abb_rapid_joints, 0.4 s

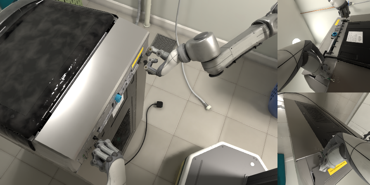R joints 15 44 -52 113 -4 -47 -64, 612 -215 -8, 95 -21 -24, -1 73 -68, 5, tips 17 35 122, 18 67 124, 7 47 78, -11 44 70. L joints 2 17 -20 81 -25 33 -1, 632 169 -7, 94 -22 -26, -2 73 -68, 5, tips 17 -35 122, 18 -67 124, 7 -47 80, -11 -44 71. Torso joints 821. Base. Camera 453 276 718, 16 -42 -89, -93 -38 2
T_ROB_R: MoveAbsJ [15.1,44.0,-52.3,113.1,-3.9,-46.9,-63.9], vmax, fine, tool0;
T_ROB_R: g_MoveTo 5.3;
T_ROB_R: Set_thumb [17.1,35.2,122.2];
T_ROB_R: Set_index [18.3,66.5,123.6];
T_ROB_R: Set_middle [6.6,46.8,78.0];
T_ROB_R: Set_ring [-11.0,43.7,70.3];
T_ROB_L: MoveAbsJ [2.1,17.4,-19.8,80.7,-25.5,33.2,-1.4], vmax, fine, tool0;
T_ROB_L: g_MoveTo 5.4;
T_ROB_L: Set_thumb [17.2,-35.4,122.4];
T_ROB_L: Set_index [18.3,-66.9,124.0];
T_ROB_L: Set_middle [7.1,-46.9,80.1];
T_ROB_L: Set_ring [-10.8,-43.6,71.1];
Set_torso [820.8];
Set_base [0.0,0.0,0.0];

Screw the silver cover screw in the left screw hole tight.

T_ROB_R: MoveAbsJ [28.1,37.3,-68.9,107.5,-10.4,-83.4,-79.5], vmax, fine, tool0;
T_ROB_R: g_MoveTo 4.9;
T_ROB_R: Set_thumb [16.7,35.2,122.1];
T_ROB_R: Set_index [18.3,66.2,123.5];
T_ROB_R: Set_middle [6.6,46.8,80.0];
T_ROB_R: Set_ring [-11.0,43.7,70.6];
T_ROB_L: MoveAbsJ [3.8,5.5,-14.3,68.2,-3.9,52.5,7.9], vmax, fine, tool0;
T_ROB_L: g_MoveTo 5.6;
T_ROB_L: Set_thumb [17.2,-35.2,122.5];
T_ROB_L: Set_index [18.0,-65.9,123.5];
T_ROB_L: Set_middle [7.0,-46.6,79.5];
T_ROB_L: Set_ring [-10.8,-43.6,70.5];
Set_base [-0.1,0.0,0.0];
